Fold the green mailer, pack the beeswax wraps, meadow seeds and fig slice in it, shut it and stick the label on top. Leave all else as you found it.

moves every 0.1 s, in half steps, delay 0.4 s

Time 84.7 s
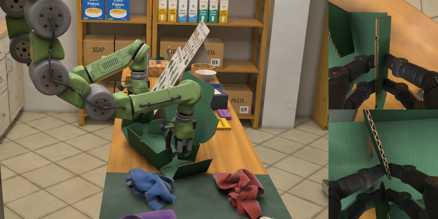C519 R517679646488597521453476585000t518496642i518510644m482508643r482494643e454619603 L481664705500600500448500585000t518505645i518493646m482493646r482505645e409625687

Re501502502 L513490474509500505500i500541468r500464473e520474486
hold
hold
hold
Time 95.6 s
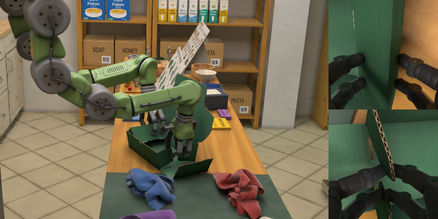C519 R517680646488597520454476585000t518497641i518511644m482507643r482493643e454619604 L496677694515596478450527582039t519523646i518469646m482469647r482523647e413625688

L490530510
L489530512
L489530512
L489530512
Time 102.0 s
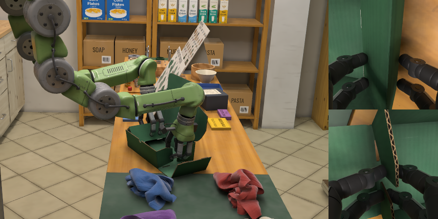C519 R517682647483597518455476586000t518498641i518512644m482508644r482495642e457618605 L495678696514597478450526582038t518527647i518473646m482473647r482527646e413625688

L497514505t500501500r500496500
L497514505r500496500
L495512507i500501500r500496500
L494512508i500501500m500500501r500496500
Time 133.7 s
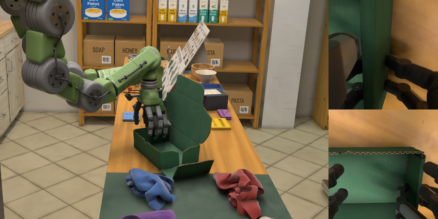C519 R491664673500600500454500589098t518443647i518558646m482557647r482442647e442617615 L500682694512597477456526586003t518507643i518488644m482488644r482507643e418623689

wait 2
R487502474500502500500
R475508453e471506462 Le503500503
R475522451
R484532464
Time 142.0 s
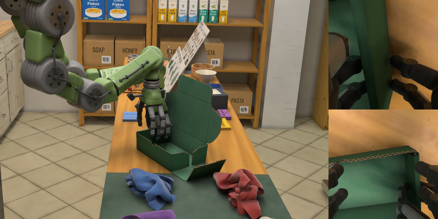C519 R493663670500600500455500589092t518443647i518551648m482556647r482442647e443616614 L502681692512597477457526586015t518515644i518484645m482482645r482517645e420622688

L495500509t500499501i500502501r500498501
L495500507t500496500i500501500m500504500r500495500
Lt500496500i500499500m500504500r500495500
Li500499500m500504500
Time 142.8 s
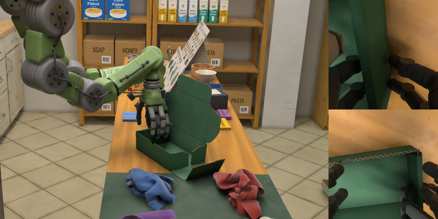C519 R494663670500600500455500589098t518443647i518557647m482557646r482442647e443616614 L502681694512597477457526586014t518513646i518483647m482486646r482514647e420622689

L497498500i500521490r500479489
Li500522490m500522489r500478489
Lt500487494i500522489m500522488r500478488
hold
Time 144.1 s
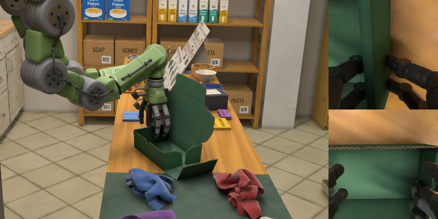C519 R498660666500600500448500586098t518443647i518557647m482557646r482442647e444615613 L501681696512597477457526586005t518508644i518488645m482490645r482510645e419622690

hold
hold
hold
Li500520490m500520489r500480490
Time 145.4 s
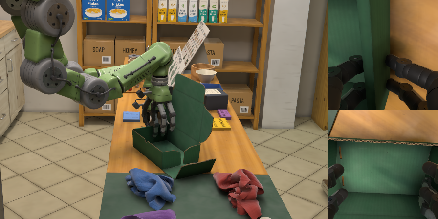C519 R501658664500600500444500583098t518443647i518557647m482557646r482442647e446613612 L500681697511597477457526586006t518509645i518487646m482489645r482511646e418623690

Lt500515501i500487500m500486500r500514500
Lt500515502i500488501m500486501r500514501
Lt500509501
hold
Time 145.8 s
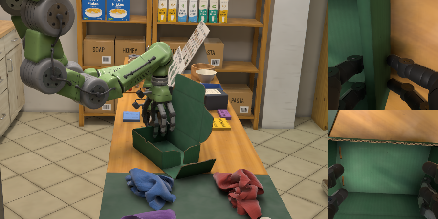C519 R501658664500600500444500583098t518443647i518557647m482557646r482442647e446613612 L500681697512597477457526586012t518512645i518484646m482486646r482514646e418623690

Lt500502500
Li500499500
L500496500
L500494500
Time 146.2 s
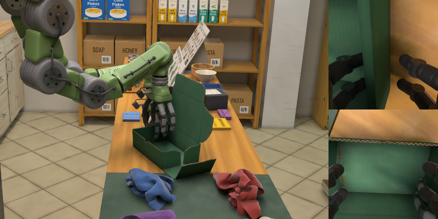C519 R501658664500600500444500583098t518443647i518557647m482557646r482442647e446613612 L500681697512597477457526586040t518528647i518472647m482472646r482528647e418623690

L497494500
L497494500
hold
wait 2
R523496474505502503500t500504500i500496500m500496500r500503500 L495476497500496500500t500504500i500496500m500496500r500504500
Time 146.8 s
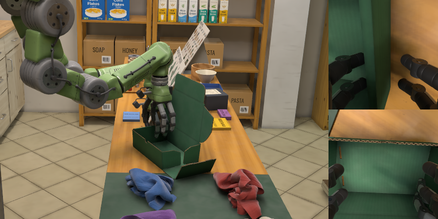C519 R501658664500600500444500583098t518443647i518557647m482557646r482442647e446613612 L500681697512597477457526586042t518529647i518471647m482472647r482529647e418623690

R548494448513504507500t500510500i500490500m500490500r500509500 L491454495500492500500t500509500i500491500m500490500r500510500
R561492435516506510500t500511500i500488500m500487500r500511500 L489444493501492502500t500509500i500490500m500490500r500510500
R561494435516506510500t500508500i500488500m500487500r500511500 L488446489i500493500
R559496436515506509500t500504500i500488500m500488500r500511500 L490448485504498502500
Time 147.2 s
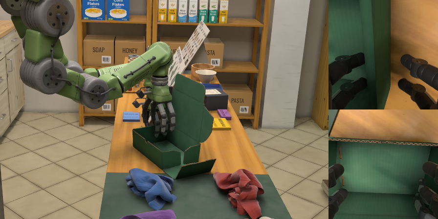C519 R501658664500600500444500583098t518443647i518557647m482557646r482442647e446613612 L500680698512597477457526586042t518529647i518471647m482472647r482529647e418623690

R558498438515506509500t500503500i500488500m500488500r500512500 L488454482507498505500
R555500435515504509500t500505500i500488500m500488500r500512500 L484464471511500507500
R553504431515504509500t500507500i500488500m500489500r500512500 L480474460512500508500
R548512430516504507500t500510500i500495500m500495500r500506500e540486470 L477486449513500510500e501500486
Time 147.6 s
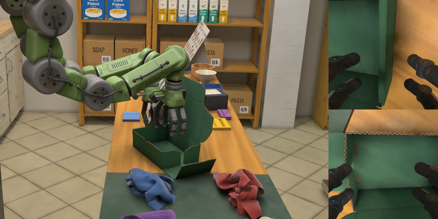C519 R513656651493599512448486584073t518455647i518544646m482543646r482454647e453612606 L498669696512597478452525584061t518539647i518462647m482462647r482538647e417622689

R544518428518502509500t500512500i500495500m500496500r500505500e522492482 L477490446515500509500e496496470
R540524429518500509500t500501500i500498500e543490467 L477494446515502509500e498496481
R540524429518500509500t500508498i500484496m500484496r500516496 L477496446515500509500
R540526429516500510500t500503500i500499500m500499500r500503500 L477498446514500511500
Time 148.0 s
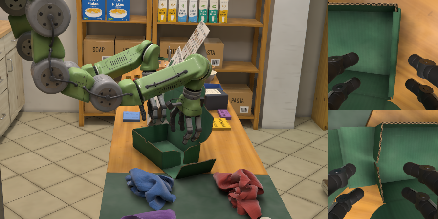C519 R525657637486596523452473583052t518461647i518530647m482530647r482468647e461610600 L494662690508599486451516585062t518539647i518461647m482461646r482539647e416622684

R535522433515500509500t500507499i500494499m500494499r500507499 L478498451513500510500
R522514457t500502501i500506502m500506502r500495502 L486498470509500505500
R506504485503502500500t500501500r500496501
Rm500505501
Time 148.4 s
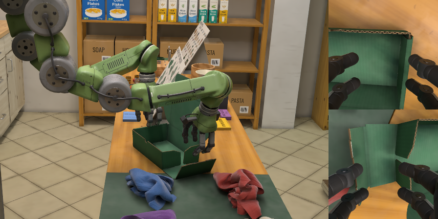C519 R533662624480592534454460580040t518468647i518524646m482524646r482474646e468608595 L490661680503600496450506587062t518539647i518461647m482461646r482539647e415622679

Rr500498500 L495498504
hold
L497498500
R497506503 L499508498
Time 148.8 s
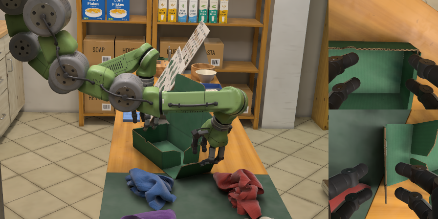C519 R538665615476588541457452576034t518474647i518524646m482524646r482476647e476606590 L488661673499600503450497587062t518539647i518461647m482461646r482539647e414621675

R494518508 L498526501
R489528514 L498536501
R487530519 L498534504
R488530520 L497528503
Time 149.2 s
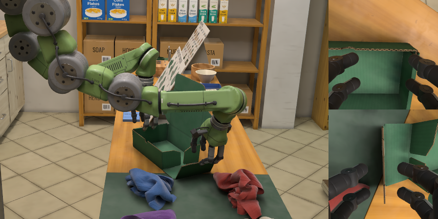C519 R538665615476588541457453577036t518473646i518526647m482526647r482474647e475606590 L487661674499600503450497587062t518539647i518461647m482461646r482539647e414621676

R488530517 L496520501
R490530516 L497516503
R490532516 L498514504
R494526512 L499512506i500498502
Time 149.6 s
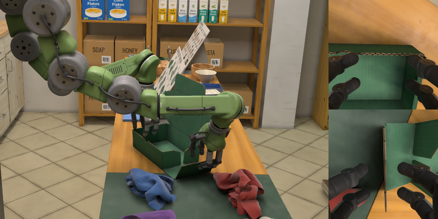C519 R537670617476588541457453577036t518473646i518526647m482526647r482474647e474608591 L488667674498600503450497587062t518539647i518461647m482461646r482539647e414623676

R496512508
Li500497502
Li500497503
L494512502i500496503
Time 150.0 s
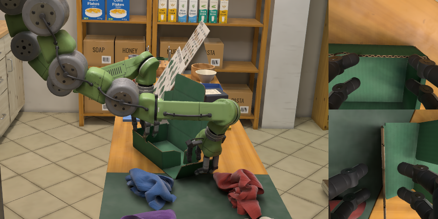C519 R534678621476588541457453577036t518473646i518526647m482526647r482474647e473611592 L488669673500600501450499587061t518539647i518462645m482461646r482539647e414624676

Rt500505500i500495500m500495500r500505500
Li500495503
R500500500t500505500i500495500m500495500r500505500
Rt500505500i500494500m500495500r500505500 Li500494503
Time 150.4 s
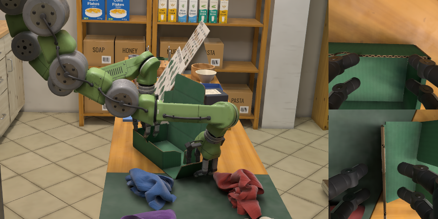C519 R534679622476588541457453577036t518473646i518526647m482526647r482474647e473611593 L489669674500600501450499587061t518539647i518462645m482461646r482539647e414624676

Rt500505500i500495500m500495500r500505500 L494514502504500502500
Rt500505500i500494500m500495500r500505500 Li500493502
Rt500505500i500494500m500495500r500505500 Li500492502
Rt500504500i500494500m500495500r500505500
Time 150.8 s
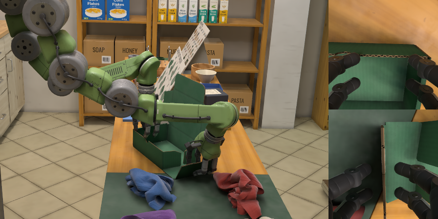C519 R534679622476588541457453577027t518478646i518521647m482522647r482478647e473611592 L489668674500600500450499587060t518539647i518463646m482461646r482539647e414624676

Rt500504500i500494500m500495500r500506500 Li500491502
Rt500504500i500494500m500495500r500506500
Rt500504500i500494500m500495500r500506500 Li500490502
Rt500504500i500494500m500495500r500506500
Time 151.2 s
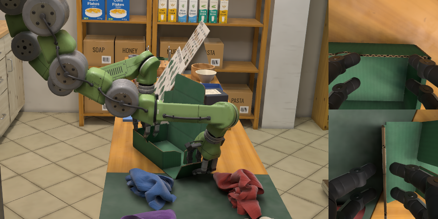C519 R534679622476588541457453577012t518486646i518514647m482516647r482485647e473611592 L489668674500600500450500587060t518539647i518463647m482461646r482539647e414624676

Rt500504501i500498500m500495500r500506500 Li500490501
Rt500501499i500496498m500498499r500503498 Li500489501
Rt500512494i500479489m500483491r500519490
Rt500522486i500464476m500468478r500534477 Li500489502
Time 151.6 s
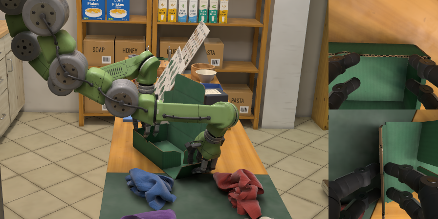C519 R534679622476588541457453577002t518490646i518508647m482511647r482490647e473611592 L489668674500600500450500587061t518539647i518463647m482461646r482539647e414624676

Rt500529481i500457466m500460469r500542467 Li500489502
Rm500461470 Li500488502
Rm500462471r500541468
Rt500527482
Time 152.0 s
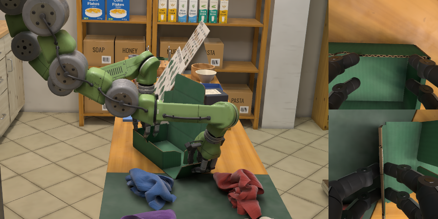C519 R534679622476588541457453577000t518493646i518506647m482507646r482493647e473611592 L489669674500600500450500587061t518539647i518462646m482461646r482539647e414624676

hold
Li500487502
hold
hold
Li500487502
hold
Li500486502
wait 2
R497488505487498490500
R493476513475498485500
R488466520469500481500
R488460523470500483500
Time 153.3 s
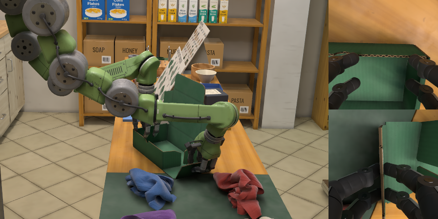C519 R534679622476588541457453577000t518494645i518506646m482506645r482494646e473611592 L489668674500600500451500587062t518539647i518462646m482461646r482539647e414624676

R486460524473500483500
R487462526476500486500 Li500489501
R484464528477500488500 Li500490501
R484466531478498489500
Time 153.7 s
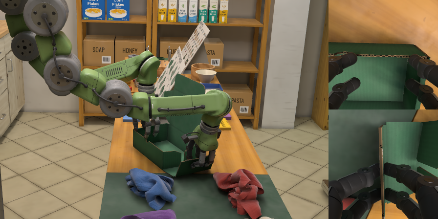C519 R533675624484595528453468582000t518494645i518506646m482506645r482494646e467613596 L489668674500600500451500587064t518539647i518459647m482461646r482539647e414624676

R482468532481498490500 Li500491501
R481470534481500490500
R479474535481500490500
R479478538482500491500 Li500492501
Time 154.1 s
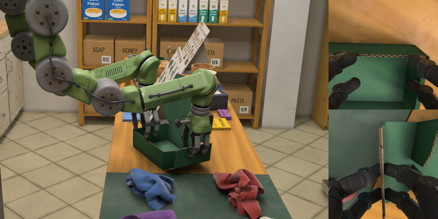C519 R530667629496600508451491587000t518494645i518506646m482506645r482494646e459613602 L489668674500600500450500587065t518539647i518459647m482461646r482539647e414624676

R479482538484500490500
R479486535485498491500
R485490523491500495500 Li500493502
Ri500458466m500462472
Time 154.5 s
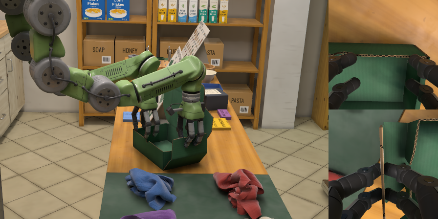C519 R527662634503600495451506587000t518494645i518506646m482506645r482494646e456613606 L489668674500600500450500587065t518539647i518459647m482461646r482539647e414624676

Li500494502
R500498500501498502500
Li500495502
hold
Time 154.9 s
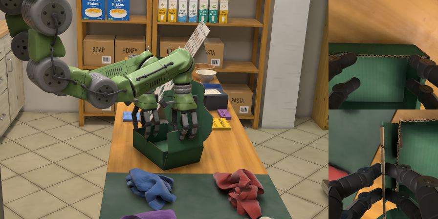C519 R523659641509598485451517586000t518494645i518506646m482506645r482494646e454612610 L489669674500600500450500587065t518539647i518459646m482461646r482539647e414624676

R500500500t500521487i500466476m500470481r500533478
Rt500507496i500487494m500489495r500512494 Li500495502
Rt500499500i500501500m500501500r500499500
Rt500499500
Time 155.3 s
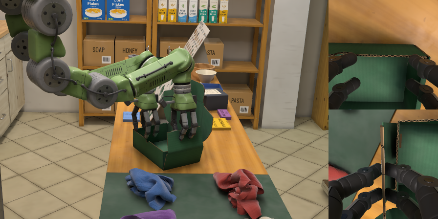C519 R523659641509599485451517586000t518494645i518506646m482506645r482494646e454612610 L489668674500600500450500587064t518539647i518459647m482461646r482539647e414624676

Rt500499500i500501500m500501500r500499500 Li500496502
Rt500498499i500501499m500501499r500499499
Rt500494500i500506499m500505499r500494499
Rt500487500i500514499m500512500r500487499 Li500497502
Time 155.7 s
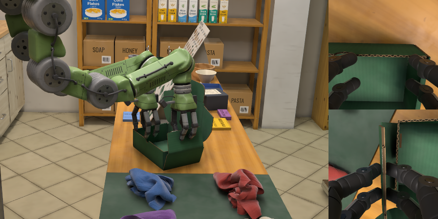C519 R524659641509599485451517586000t518492646i518508647m482508646r482492647e454612610 L489668674500600500450500587064t518539647i518459647m482461646r482539647e414624676

Rt500483501i500517500m500517501r500480499
Rt500482501i500519500m500519501r500479500 Li500497501
Rt500485501i500517501m500517501r500484501
Ri500511500r500491501 Li500498501
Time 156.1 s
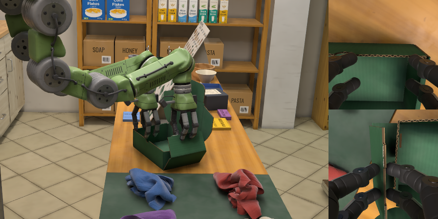C519 R524659641509599485451517585013t518485646i518514646m482513645r482485646e454612610 L489668674500600500450500587064t518539647i518459647m482461646r482539647e414624676

Rr500497500
Rt500498500
Rt500499500
Rt500501500 Li500499502
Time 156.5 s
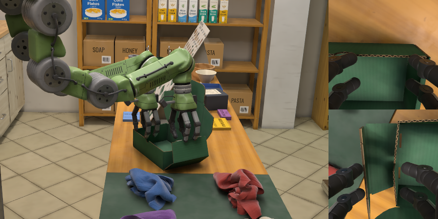C519 R524659641509599485451517585051t518466647i518533647m482532647r482465646e454612610 L489668674500600500450500587064t518539647i518459647m482461646r482539647e414624676

Rt500501500
hold
R502498499
R511494488509500505500 Li500499501
R524492475519500510500 Li500500501
R530492468524500514500
R535492464525500515500
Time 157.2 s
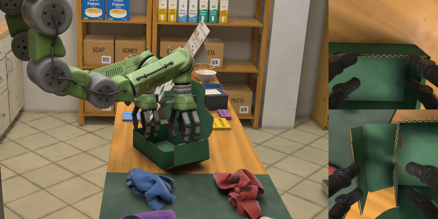C519 R524659641509599485451517585056t518464647i518536647m482536647r482464646e454612610 L489668674500600500450500587064t518539647i518460647m482461646r482539647e414624676

R538492461527498517500 Li500501502
R540496457530500517500
R543502452530500517500
R548506445530500517500
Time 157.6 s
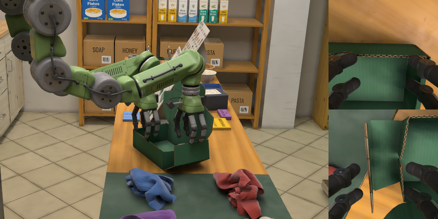C519 R530658635500600501450499587056t518464647i518536647m482536647r482464646e460610606 L489669674500600500450500587064t518539647i518460646m482461646r482539647e414624676

R547516444531500516500
R544528446530500514500
R530544458519500510500 Li500501502
R516552472509502505500
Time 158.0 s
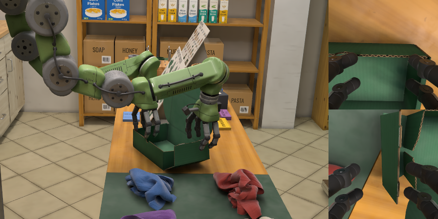C519 R538658626486597522451474584056t518464647i518536647m482536647r482464646e472606599 L489668674500600500450500587063t518539647i518460647m482461646r482539647e414624676

R499552498
R486540521 Li500500501
R476518537
R471496544 Li500500501
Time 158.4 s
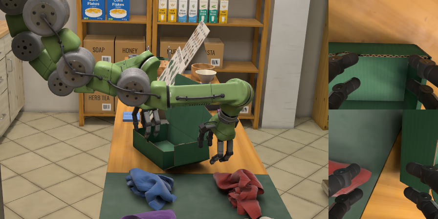C519 R545665617478591536454458578056t518464647i518536647m482536647r482464646e481603593 L489668673500600500450500587062t518539647i518461647m482461646r482539647e414624676

R471484547
R471482547
R471486547
R469490548m500501500
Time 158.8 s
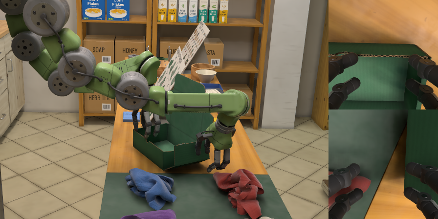C519 R543671622478591537455457578056t518464647i518536647m482536647r482464646e480606593 L489668674500600500450500587063t518539647i518460646m482461646r482539647e414624676

R471494550 L493514503
R471498550
R471504544
R478504536m500502500
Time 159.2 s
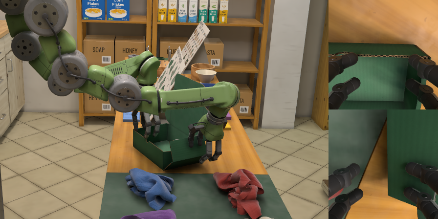C519 R537668631479591536455458579056t518464647i518536646m482535647r482464646e474609597 L489668674500600500450500587063t518539647i518460646m482461646r482539647e414624676

R486504521
hold
Li500502502
hold
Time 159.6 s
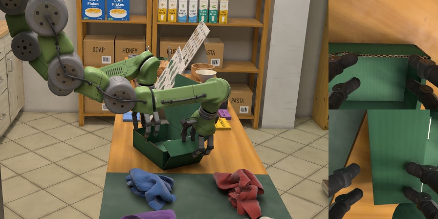C519 R531668641479591536455458579056t518464647i518536646m482536647r482464646e469612601 L489668674500600500450500587063t518539647i518460646m482461646r482539647e414624676

R497498503t500503500i500497500m500498500r500503500
R493500511505500503500t500505500i500495500m500495500r500505500
R488502517509500505500t500505500
R486502521509500505500t500500499i500495500m500495500r500499500
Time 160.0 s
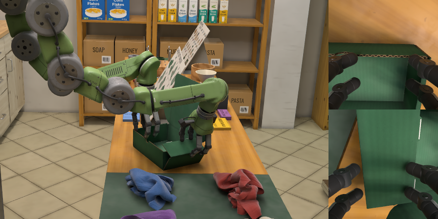C519 R530669642479591537455458578056t518464647i518536646m482536647r482464646e469612602 L489668674500600500450500587063t518539647i518460646m482461646r482539647e414624676

R485502523507500502500t500498500i500495500m500495500
R486504524499500498500i500495500m500495500
R486510521489500493500t500506499i500493498m500493498r500508499
R490516516484500490500t500520495i500477493m500476492r500528493
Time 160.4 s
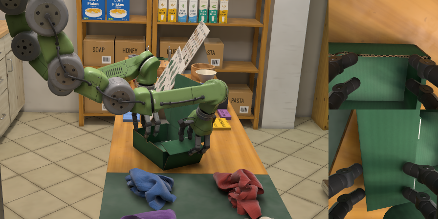C519 R529669645476588540456453577048t518468647i518532647m482533647r482467646e469613601 L489668674500600500450500587063t518539647i518460647m482461646r482539647e414624676

R493522511481500490500t500531489i500463483m500462482r500543483
R495514507t500526489i500466483m500466483r500537483
Rt500512496i500485494m500484494r500521492
R496500501500500500500t500507499i500493500m500492499r500514496
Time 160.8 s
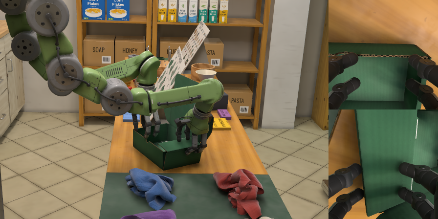C519 R527670649479590538455457578041t518468646i518526646m482526646r482468646e467614603 L489668674500600500450500587063t518539647i518460647m482461646r482539647e414624676

Rt500502502i500500503m500498502r500508500
R494502502t500498502i500505504m500504503r500501501
R495514504496500498500t500496502i500508503m500506503r500498501 Li500499501
R494524505491500495500t500495502i500508503m500507503r500496501
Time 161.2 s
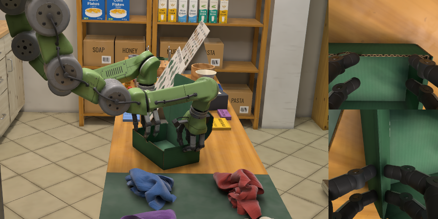C519 R527673649482593531453464581005t518486642i518507641m482508641r482486642e465615605 L489668674500600500450500587061t518539647i518462647m482461646r482539647e414624676

R495530504487500493500t500496502i500506502m500505502r500495502 Li500498501
R496528501488500494500t500497501i500504501m500503501r500495501
R497520500492500496500t500497500i500501500m500502500r500497501
Ri500501500m500502500 Li500499502
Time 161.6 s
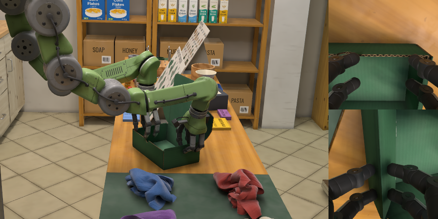C519 R527674650484595528453468582017t518481645i518515645m482515645r482483644e464615606 L489668674500600500450500587061t518539647i518462646m482461646r482539647e414624676

Rt500497501i500506501m500506501r500497501
Rt500496501i500509501m500508501r500495501 Li500499502
Ri500509501m500508501
Ri500506500m500506500
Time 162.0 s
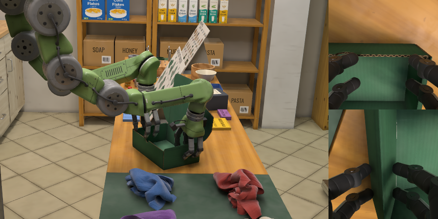C519 R526678650487597522452474584025t518478646i518519646m482519646r482478646e463616607 L489669674500600500450500587063t518539647i518461646m482461646r482539647e414624676

Rm500503500 Li500498502
hold
Ri500499500m500499501
Ri500498500m500498501
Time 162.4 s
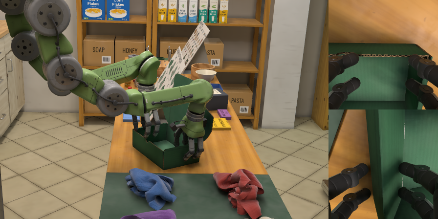C519 R526678649487597522452474584038t518474647i518528647m482528647r482474647e463616607 L489668674500600500450500587062t518539647i518461646m482461646r482539647e414624676

R500502503500498500500t500505500i500501500m500501500r500505500 Li500497502
R501506504i500500499m500500499
R503510503500498500500t500505500i500500499r500505500
R503510497t500505500i500499500r500505500
R503510495t500505500i500501500r500505500
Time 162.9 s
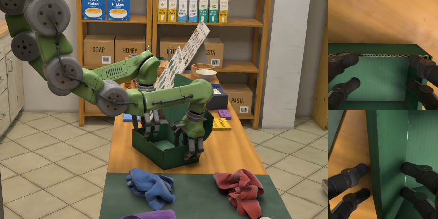C519 R526678650487597522451474583039t518475647i518530647m482530647r482474647e463616607 L489668674500600500450500587062t518539647i518461646m482461646r482539647e414624676

R503506495t500505500r500505500
R503504495t500505500m500500501r500505500 Li500497502
R502502493t500505500r500505500
R502502493t500505500i500500501r500505500
